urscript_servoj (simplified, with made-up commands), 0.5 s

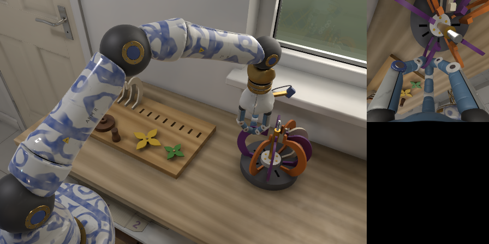R joints 9 50 -31 67 27 68 127, 595 -247 154, 4 1 -100, -97 -22 -5, 0, tips 0 -11 147, 5 5 145, -3 5 144. Torso joints 572. Base. Camera -85 -449 816, 62 39 -68, 52 -85 -2
servoj([0.1568, 0.8663, -0.5395, 1.1688, 0.4699, 1.1873, 2.2196])
rq_move(255)
set_thumb([0.000, -0.011, 0.147])
set_index([0.005, 0.005, 0.145])
set_middle([-0.003, 0.005, 0.144])
set_torso([0.572])
set_base([0.000, 0.000, 0.0000])

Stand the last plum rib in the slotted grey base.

servoj([0.1511, 0.8613, -0.5398, 1.1903, 0.4710, 1.1658, 2.2158])
set_thumb([0.000, -0.002, 0.141])
set_index([-0.005, -0.002, 0.138])
set_middle([0.006, -0.002, 0.138])
set_base([0.000, 0.000, -0.0001])
